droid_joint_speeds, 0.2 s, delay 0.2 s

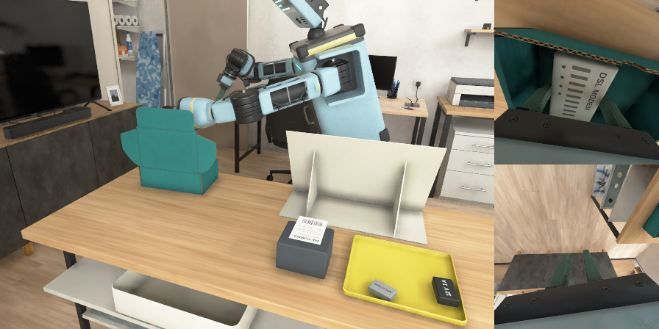R joints 95 29 -67 117 56 -106 79, 495 -109 1032, 45 -3 -89, 6 100 0, 26. L joints 95 26 -87 56 69 -83 107, 633 289 843, 4 19 -98, -97 24 0, 85. Torso joints 454. Base. Camera 318 1481 1350, 2 -93 -37, -100 -3 1

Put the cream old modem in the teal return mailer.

[0.00, 0.00, 0.00, 0.00, 0.00, 0.00, 0.00, 0.77, -0.04, -0.04, 0.00, -0.09, -0.02, 0.05, -0.03, 0.35, 0.000, 0.000, 0.000, 0.00]
